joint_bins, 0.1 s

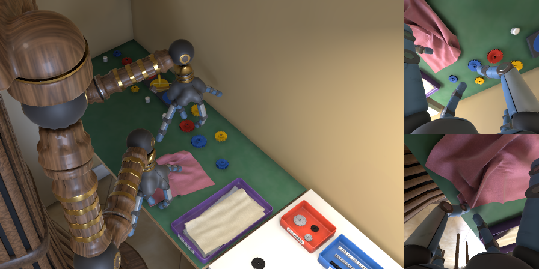R joints -80 -20 24 108 0 -92 111, 333 -52 802, 9 -12 -99, 58 -80 15, 17, tips 0 -19 179, 145 0 158, 0 18 179, -145 0 159. L joints 60 -2 -65 107 5 -101 -62, 543 158 907, 7 -12 -99, -36 92 -14, 44, tips 0 32 179, 146 0 158, 0 -32 179, -146 0 157. Torso joints 583. Base. Camera 21 -1018 2297, 29 59 -75, 91 -41 3

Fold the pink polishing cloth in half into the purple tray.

129 127 128 129 128 128 127 23 128 128 128 128 128 128 128 128 128 128 128 128 128 128 128 128 128 128 128 57 128 128 128 128 128 128 128 128 128 128 128 128 128 128 128 128
